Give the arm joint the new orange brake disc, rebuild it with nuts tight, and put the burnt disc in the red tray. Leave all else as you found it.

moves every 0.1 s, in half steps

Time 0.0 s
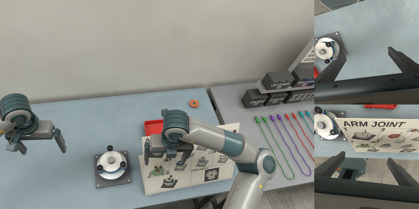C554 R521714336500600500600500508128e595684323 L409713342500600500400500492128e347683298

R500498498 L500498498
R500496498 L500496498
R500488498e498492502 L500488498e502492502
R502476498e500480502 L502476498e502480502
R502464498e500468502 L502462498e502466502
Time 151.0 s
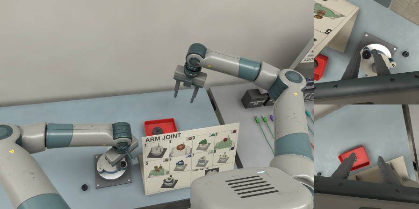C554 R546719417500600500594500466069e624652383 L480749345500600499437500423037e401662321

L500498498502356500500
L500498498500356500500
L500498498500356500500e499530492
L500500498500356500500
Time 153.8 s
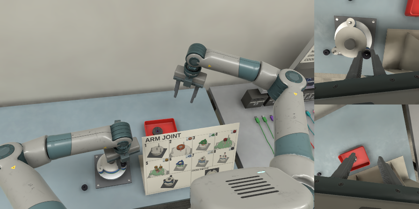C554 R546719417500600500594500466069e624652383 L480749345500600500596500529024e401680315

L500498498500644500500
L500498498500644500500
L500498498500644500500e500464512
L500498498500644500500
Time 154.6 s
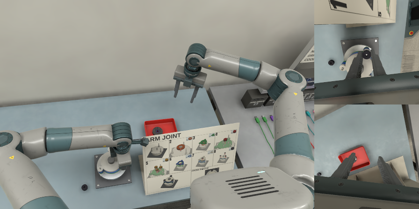C554 R546719417500600500594500466069e624652383 L480749345500600500515500401024e401668319

L500498498500644500500
L500498498500644500500e504466511
L500498498500646500500
L500498498500646500500
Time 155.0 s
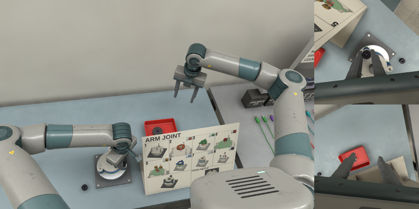C554 R546719417500600500594500466069e624652383 L480749345500600500435500424024e401662321

L500498498500644500500e506464511
L500498498500644500500
L500498498500644500500
L500498498500644500500
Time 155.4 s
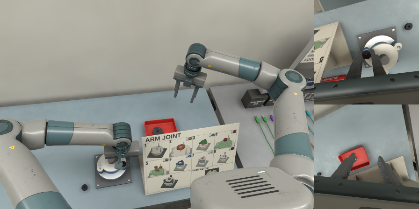C554 R546719417500600500594500466069e624652383 L480749345500600500401500489024e402657323

L500498498500644500500
L500498498500642500500e512468512
L500498498500606500500
L500498498500556500514
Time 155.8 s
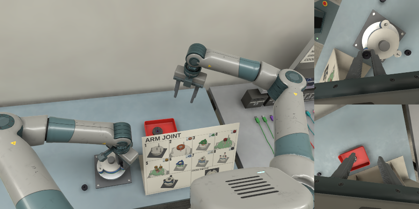C554 R546719417500600500594500466069e624652383 L480749345500600500426500567029e403652324

L500498498500484500513
L500498498500420500500
L498498498500378500500
L499498496500362500500e494530491
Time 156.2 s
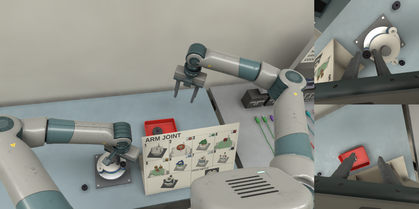C554 R546719417500600500594500466069e624652383 L480749345500600500408500538037e403654323

L498498498500358500500
L500498498500356500500
L500500498500356500500
L500500498500356500500e499528494
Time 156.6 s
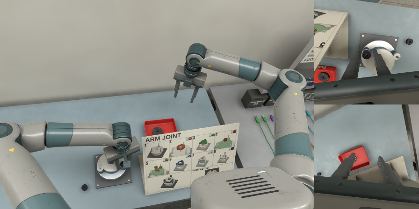C554 R546719417500600500594500466069e624652383 L480749345500600500415500447037e401659322

L500500498500356500500
L500498498500356500500
L500498498500356500500
L500498498500356502500
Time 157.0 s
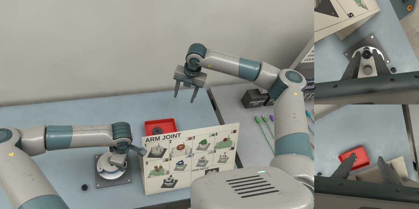C554 R546719417500600500594500466069e624652383 L480749345500600500474500403037e401664320

L500500498500356500500e499530492
L500500498502356500500
L498498498502356500500
L499498496500356500500
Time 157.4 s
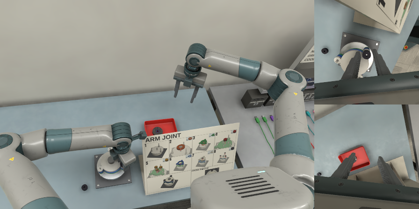C554 R546719417500600500594500466069e624652383 L480749345500600500565500424037e400670318

L500498498500356500500
L500500498500356500500e503530492
L500500498500356500500
L500498498500356500500
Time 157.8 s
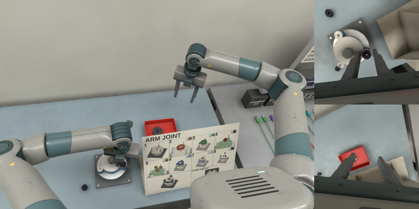C554 R546719417500600500594500466069e624651383 L480749345500600500599500488037e400676317

L501498496500356500500
L500498498500356502500
L500500498500356502500e507534493
L500500498500356502500
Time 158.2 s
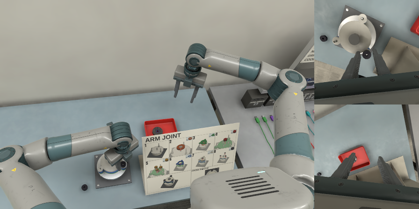C554 R546719417500600500594500466069e624652383 L480749345500600500566500575037e401682314

L500498498502356500500
L501498496500386500500
L500498498500432500500
hold
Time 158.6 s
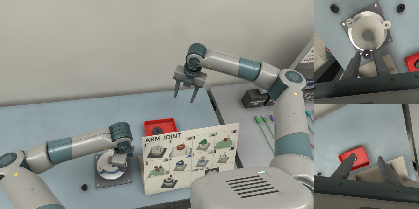C554 R546719417500600500594500466069e624652383 L480748345500600500512500599037e402688313

hold
hold
hold
L498500498500548500463e497482506
L498500498500594500500
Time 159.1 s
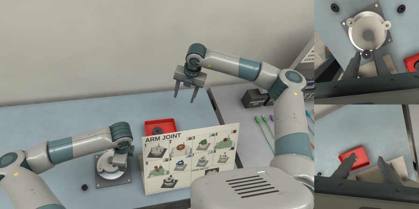C554 R546719417500600500594500466069e624652383 L480749345500600500516500599036e402687313

L500498498502630500500
L500498498502640500500
L500498498500644500500e494460513
L500498498500644500500
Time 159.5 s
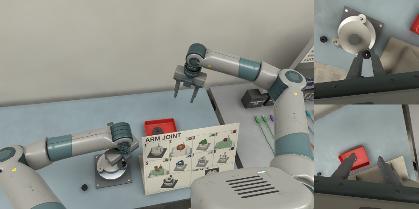C554 R546719417500600500594500466069e624652383 L480749345500600500582500558023e401681315

L500498498500644500500
L500498498500644500500
L500498498500644500500e498464512
L500498498500644500500
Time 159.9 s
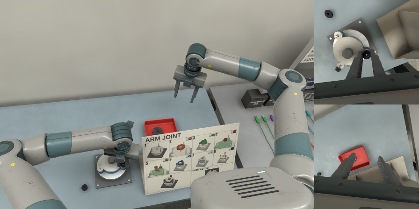C554 R546719417500600500594500466069e624652383 L480749345500600500599500487023e400675317

L500498498500644500500
L500498498500644500500e502462513
L500498498500644500500
L500498498500644500500
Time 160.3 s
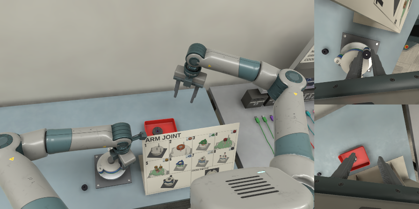C554 R546719417500600500594500466069e624652383 L480749345500600500555500416023e400669319

L500498498500644500500
L500498498500644500500
L500498498500644500500e508464514
L500498498500644500500
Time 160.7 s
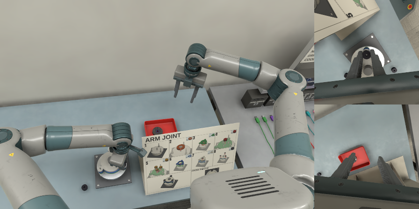C554 R546719417500600500594500466069e624652383 L480749345500600500463500407023e401664320

L500498498500644500500
L500498498500644500500
L500498498500646500500e508468512
L500498498500646500500
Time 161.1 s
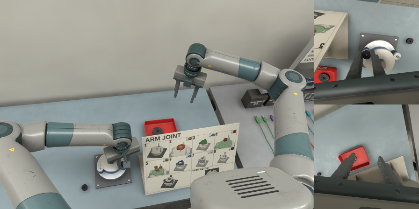C554 R546719417500600500594500466069e624652383 L480749345500600500405500467023e402658322

L500498498500644500500
L500498498500644500500e506470509
L500498498500640500500
L500498498500606500500
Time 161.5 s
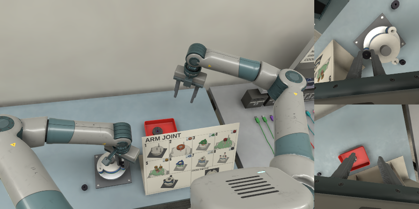C554 R546719417500600500594500466069e624652383 L480749345500600500413500550023e403653324

L500498498500556500514
L500498498500484500500e500502500
L500498498500422500500
L500500498500380500500
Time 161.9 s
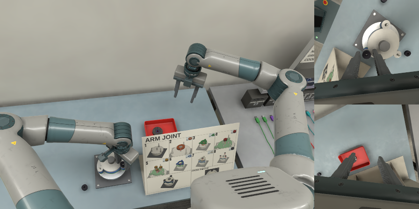C554 R546719417500600500594500466069e624652383 L480749345500600500417500555037e403652324

L499500496500362500500e494532491
L498498498500356500500
L498498498500356500500
L500498498502356500500e495532491
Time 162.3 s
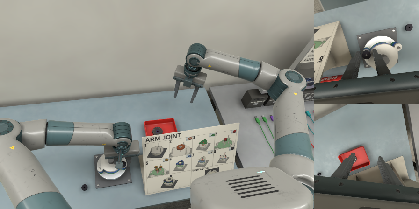C554 R546719417500600500594500466069e624652383 L480749345500600500403500476037e402658322

L500500498500356500500
L500498498500356500500e495528491
L500500498500356500500
L500498498502356500500
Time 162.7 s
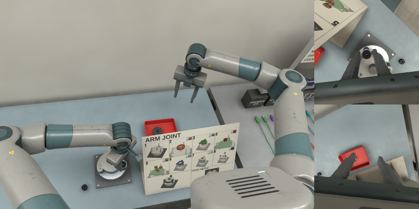C554 R546719417500600500594500466069e624652383 L480749345500600500445500416037e401663321

L501500496500356500500e499532492
L500498498500356500500
L500498498500356500500
L500498498500356500500
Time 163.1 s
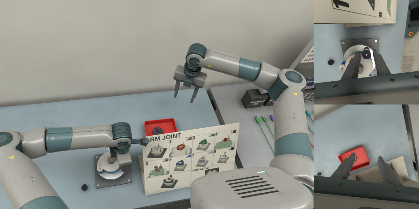C554 R546719417500600500594500466069e624652383 L480749345500600500537500407037e401669319

L500500498502356500500e500534490
L500500498502356500500
L500500498500356500500
L498498498500356500500e500534488
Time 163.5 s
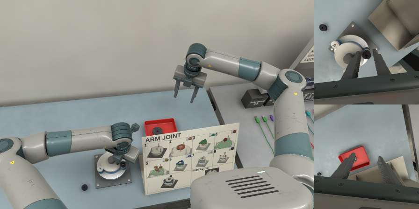C554 R546719417500600500594500466069e624652383 L480749345500600500591500458037e400675317

L500498498500356500500
L500498498500356502500
L500500498500356500500e506534491
L500500498500356500500
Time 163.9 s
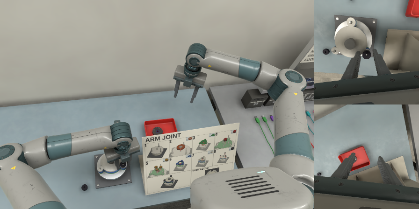C554 R546719417500600500594500466069e624652383 L480749345500600500587500550037e401681315

L500498498500356500500
L500498498500356500500
L501498496500386502500e507528493
L501500496500432502500
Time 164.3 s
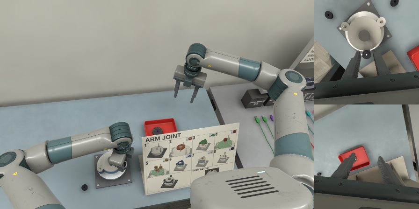C554 R546719417500600500594500466069e624652383 L480749345501600500522500597037e402687313

hold
hold
hold
hold
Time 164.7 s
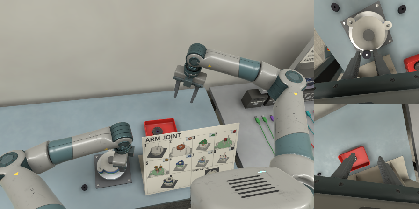C554 R546719417500600500594500466069e624652383 L480749345500600500510500599037e402688313

L498498498500548500463
L498498498500594500500
L500498498500630500500e492466511
L500498498500640500500
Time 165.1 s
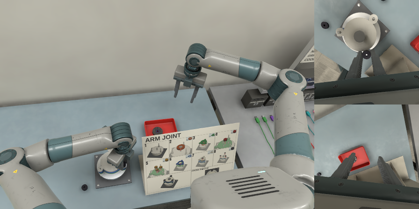C554 R546719417500600500594500466069e624652383 L480749345500600500559500580025e402685314

L500498498500644500500
L500498498500644500500e494460513
L500498498500644500500
L500498498500644500500
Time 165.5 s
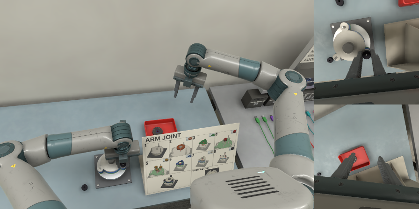C554 R546719417500600500594500466069e624652383 L480749345500600500600500508025e401678316

L500498498500644500500
L500498498500644500500e500462512
L500498498500644500500
L500498498500644500500
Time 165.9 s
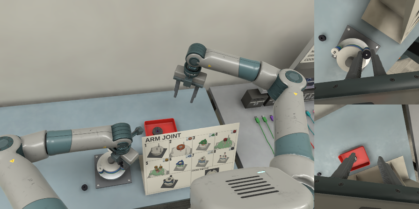C554 R546719417500600500594500466069e624652383 L480749345500600500571500430025e400672318

L500498498500644500500
L500498498500644500500e502466511
L500498498500644500500
L500498498500644500500
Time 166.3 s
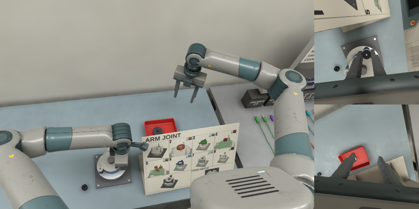C554 R546719417500600500594500466069e624651383 L480749345500600500494500400025e401666319

L500498498500644500500
L500498498500646500500e504466511
L500498498500646500500
L500498498500644500500
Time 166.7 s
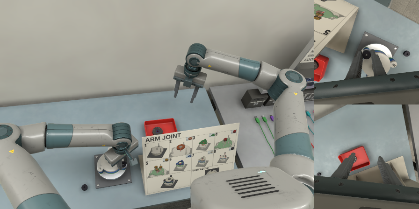C554 R546719417500600500594500466069e624651383 L480749345500600500420500440025e401661321

L500498498500644500500e506466511
L500498498500644500500
L500498498500644500500
L500498498500644500500e510466512
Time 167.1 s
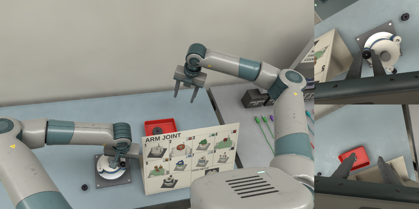C554 R546719417500600500594500466069e624652383 L480749345500600500402500520025e402656323

L500498498500640500500
L500498498500606500500
L498498498500556500514
L498498498500484500512
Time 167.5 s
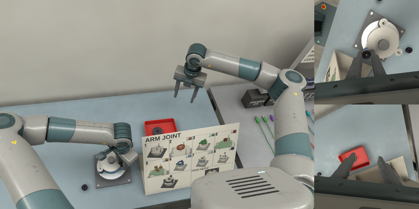C554 R546719417500600500594500466069e624652383 L480749345500600500427500569038e404651324

L498498498500422500500
L501498496500380500500
L501500496500362500500e495528493
L500498498500356500500
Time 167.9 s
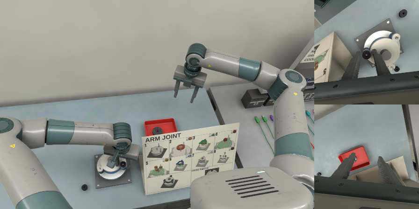C554 R546719417500600500594500466069e624652383 L480749345500600500400500508037e402655323

L500498498500356500500
L500498498500356500500
L500500498500356500500
L498500498500356500500e494532489
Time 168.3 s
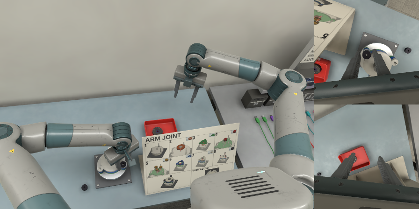C554 R546719417500600500594500466069e624652383 L480749345500600500429500430037e401661321

L498500498500356500500
L500498498502356500500
L501500496500356502500e501532494
L500498498500356500500
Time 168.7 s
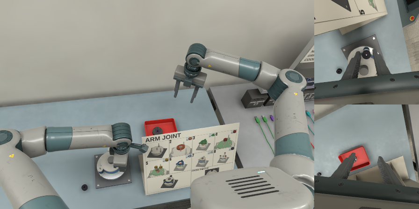C554 R546719417500600500594500466069e624652383 L480749345500600500506500400037e401666320

L500498498500356500500
L500498498500356500500
L500498498500356500500e503530492
L500500498502356500500
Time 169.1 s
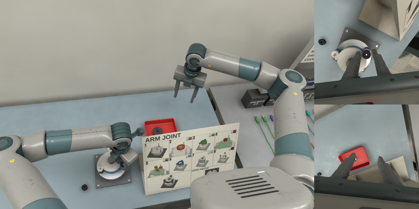C554 R546719417500600500594500466069e624652383 L480749345500600500579500439037e400672318

L500498500502356500500
L500500498500356500500
L500498498500356500500e504534490
L500500498500356500500
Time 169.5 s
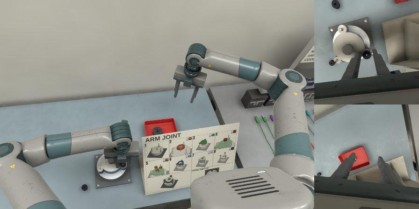C554 R546719417500600500594500466069e624652383 L480749345500600500598500520037e400678316

L500498498500356502500
L500498498500356502500e506536491
L500498498500356500500
L500500498500356500500
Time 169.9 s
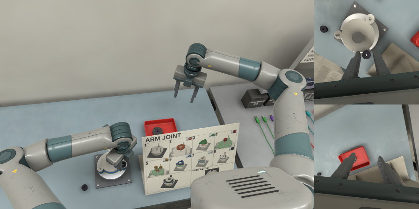C554 R546719417500600500594500466069e624651383 L480749345500600500549500587037e401684314

L499500496500386500500e506528491
L501500496500432500500
L500498498
hold
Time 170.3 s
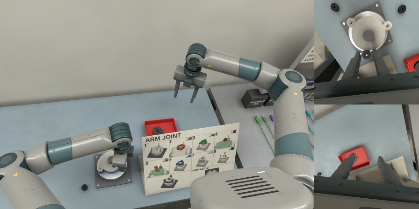C554 R546719417500600500594500466069e624652383 L480749345500600500510500599037e402688312

hold
hold
L500498498500548500463
L500498498500598500500
L500498498500634500500e496464513
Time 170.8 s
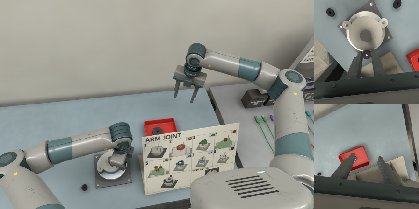C554 R546719417500600500594500466069e624652383 L480749345500600500533500594025e402686313

L500498498502646500500
L500498498502648500500
L500498498500648500500e497458516
L500498498500648500500
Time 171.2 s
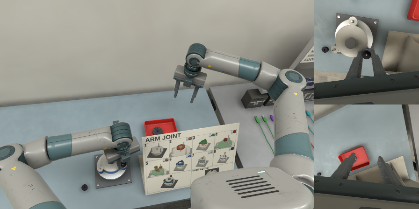C554 R546719417500600500594500466069e624652383 L480749345500600500593500536025e401680315

L500498498500648500500
L500498498500650500500
L500498498500650500500e498462512
L500498498500648500500
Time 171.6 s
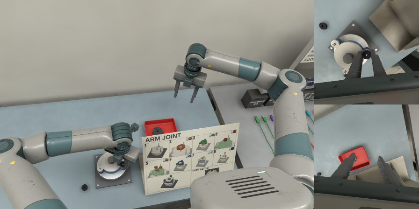C554 R546719417500600500594500466069e624652383 L480749345500600500592500460025e400673317

L500498498500648500500
L500498498500648500500
L500498498500648500500e500466510
L500498498500648500500
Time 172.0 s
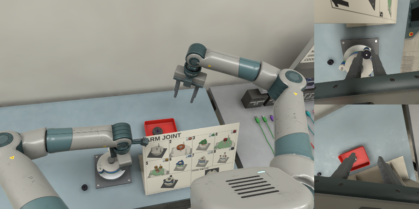C554 R546719417500600500594500466069e624652383 L480749345500600500528500404025e401668319

L500498498500648500500
L500498498500650500500e502464511
L500498498500650500500
L500498498500650500500
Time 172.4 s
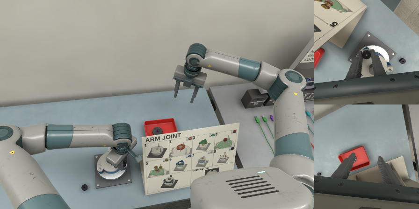C554 R546719417500600500594500466069e624652383 L480749345500600500435500424025e401662321

L500496498500648500500e508466512
L500496498500648500500
L500496498500640500500
L500496498500600500500
